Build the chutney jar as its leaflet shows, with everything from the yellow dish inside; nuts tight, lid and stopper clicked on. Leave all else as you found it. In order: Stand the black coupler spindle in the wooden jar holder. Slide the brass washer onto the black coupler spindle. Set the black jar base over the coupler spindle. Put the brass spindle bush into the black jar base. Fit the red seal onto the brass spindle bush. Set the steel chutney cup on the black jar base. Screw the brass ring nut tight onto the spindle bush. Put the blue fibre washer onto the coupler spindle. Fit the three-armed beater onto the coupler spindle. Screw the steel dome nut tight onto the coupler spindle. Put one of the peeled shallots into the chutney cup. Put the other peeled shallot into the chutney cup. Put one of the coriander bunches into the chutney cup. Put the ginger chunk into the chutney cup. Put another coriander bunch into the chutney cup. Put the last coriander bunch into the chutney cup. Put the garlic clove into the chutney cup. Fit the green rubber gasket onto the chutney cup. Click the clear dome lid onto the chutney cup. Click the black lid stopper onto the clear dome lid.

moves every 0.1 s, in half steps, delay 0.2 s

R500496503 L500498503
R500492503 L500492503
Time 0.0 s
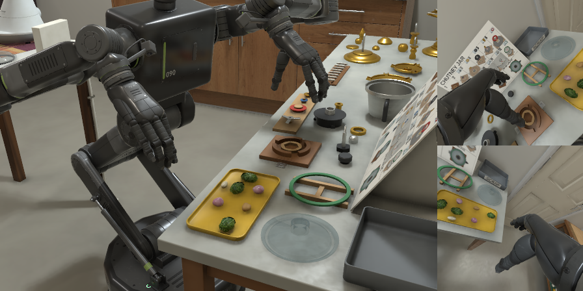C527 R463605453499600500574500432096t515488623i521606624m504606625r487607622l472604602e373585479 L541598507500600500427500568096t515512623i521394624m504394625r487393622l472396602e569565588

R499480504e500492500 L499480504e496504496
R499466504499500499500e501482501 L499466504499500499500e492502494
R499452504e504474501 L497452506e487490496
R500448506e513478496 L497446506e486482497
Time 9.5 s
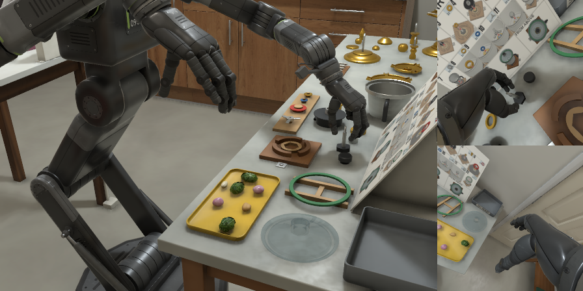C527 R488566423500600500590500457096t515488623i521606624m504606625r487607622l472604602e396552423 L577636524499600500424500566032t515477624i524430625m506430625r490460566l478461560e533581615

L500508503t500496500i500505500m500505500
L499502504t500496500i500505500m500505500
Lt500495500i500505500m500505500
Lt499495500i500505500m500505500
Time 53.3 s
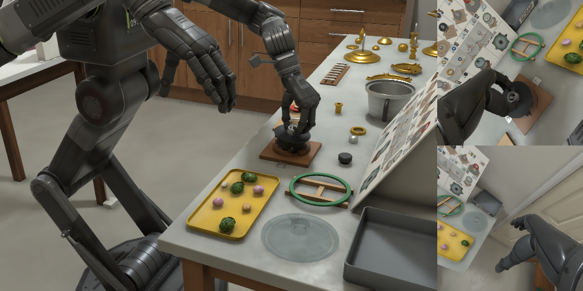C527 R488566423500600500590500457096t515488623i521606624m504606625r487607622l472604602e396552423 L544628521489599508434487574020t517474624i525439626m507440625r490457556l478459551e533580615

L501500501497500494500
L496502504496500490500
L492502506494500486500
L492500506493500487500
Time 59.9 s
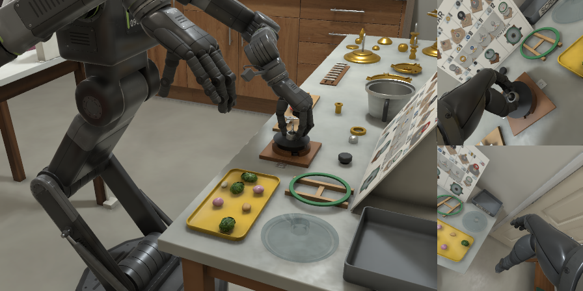C527 R488566423500600500590500457096t515488623i521606624m504606625r487607622l472604602e397552423 L543631521499600503417498556020t516475624i524440626m506440625r490457556l478459551e529587614

L500488503t500501500i500498500m500498500
L503478506t500502500i500497500m500498500
L513468521t500506500i500492500m500492500r500501502l500501501
L528464542500502500500t499510500i500486500m500487500r500502504l500501503
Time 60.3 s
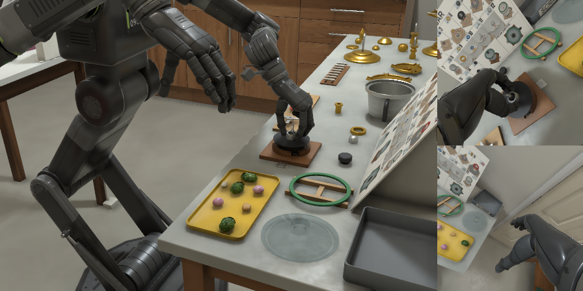C527 R488566423500600500590500457096t515488623i521606624m504606625r487607622l472604602e397552423 L543630522499600503417498556024t516477625i524437626m506437625r490457556l478459551e530587614

L545470568500504500500t499514500i499483500m500483500r500503505l501502506
L558480586497506500500t499513500i499484499m500484500r500501506
L562488596497506500500t500507500l500500502e490456598
L564492598t500502500r500500504l500500502e486452593
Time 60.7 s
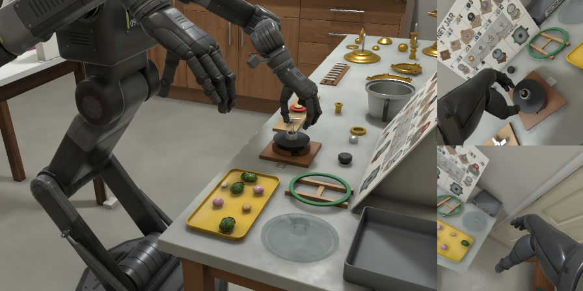C527 R488566423500600500590500457096t515488623i521606624m504606625r487607622l472604602e397552423 L550624531500600503418498557051t515488625i524422626m506422625r490460560l478460555e530581627

L565494596500504500500t500499500r500500502
L564496595500506500500r500500502l501501503
L565498596499506499500l500500502
L564502595497504500500r500500501l500500502
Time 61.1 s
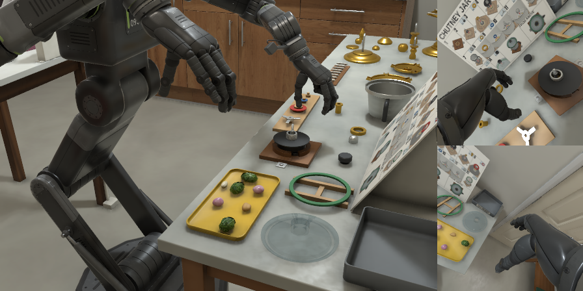C527 R488566423500600499590500457096t515488623i521606624m504606625r487607622l472604602e396552423 L561623548500600502420499559063t515492625i523415625m506415625r490460565l478461557e528574640

L566504598497504500500l500500501
L564504595499506499500
L562508593
L557512585500504500500
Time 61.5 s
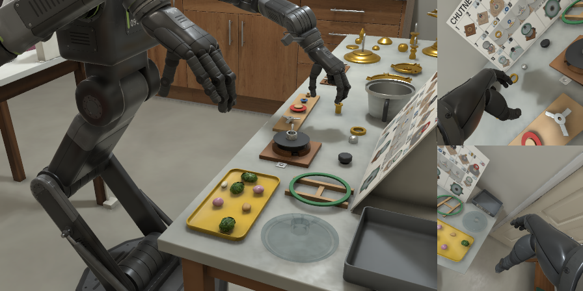C527 R488566423500600499590500457096t515488623i521606624m504606625r487607622l472604602e396552423 L576623570500600500422500563062t515492625i523414625m506415625r490459566l478461560e521564655

L544516566499504501500
L530518544
L514518520
L504514507
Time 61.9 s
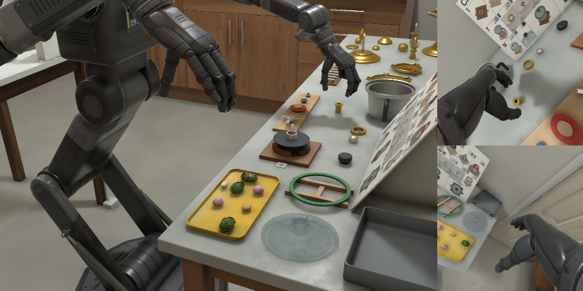C527 R488566423500600499590500457096t515488623i521606624m504606625r487607622l472604602e396552423 L586626585500600500424500565062t515492625i523414625m506415625r490459566l478461560e518562659

L500508500
hold
hold
hold
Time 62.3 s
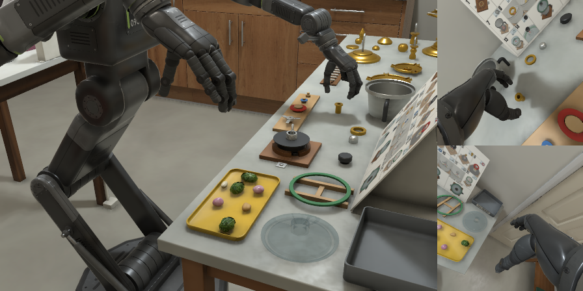C527 R488566423500600499590500457096t515488623i521606624m504606625r487607622l472604602e396552423 L588629587500600500424500565062t515492625i523414625m506415625r490459566l478461560e518562659

hold
hold
hold
L499500499
hold
hold
L499498499
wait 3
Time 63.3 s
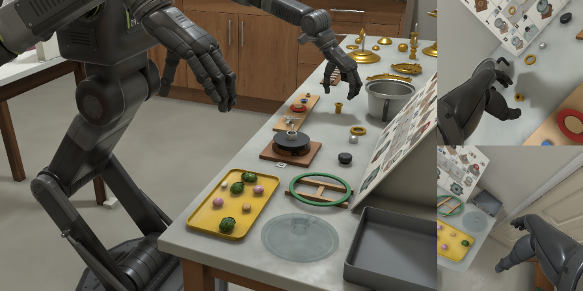C527 R488566423500600499590500457096t515488623i521606624m504606625r487607622l472604602e396552423 L588629586500600500424500565062t515492625i523414625m506415625r490459566l478461560e518563659

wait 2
L500512500t500496500i500506500m500505500
L501526499
L500540497t500496500m500505500e504512490
L501544499t500496500i500505500m500505500e506512489
L500536500t500496500i500505500m500505500
